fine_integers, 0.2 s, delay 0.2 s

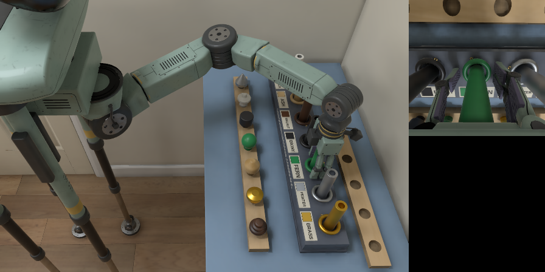R 799 -66 65, 0 0 -100, 0 -100 0, 64. Base. Camera 475 -631 901, 1 62 -78, 100 -1 0
79945,-6567,6503,31406,17,16,6438,0,0,0

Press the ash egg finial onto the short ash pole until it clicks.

79441,-6565,7008,31409,15,-3,6993,11,2,0
